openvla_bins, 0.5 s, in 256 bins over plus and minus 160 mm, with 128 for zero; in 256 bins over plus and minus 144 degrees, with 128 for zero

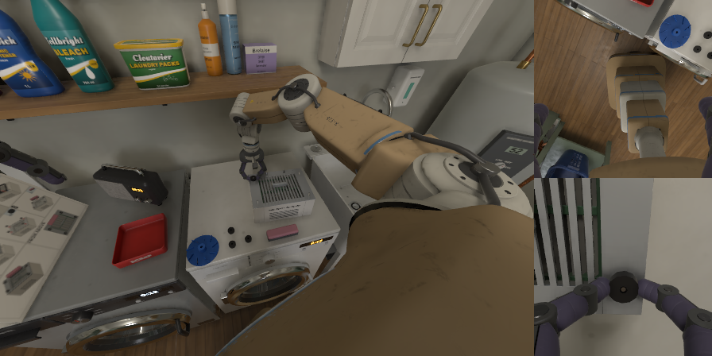R -58 -3 751, -1 72 70, -98 12 -13, 19, tips 0 -18 146, 0 18 146. L -338 33 198, 0 72 70, 71 -49 51, 126, tips 0 75 146, 0 -74 147. Base. Head -45 44. Camera 648, 0 -72 -70

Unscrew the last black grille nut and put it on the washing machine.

128 128 128 128 89 90 9 128 128 128 128 128 128 128 128 128 128 128 128 255 128 128 128 128 128 128 128 128 128 128 128
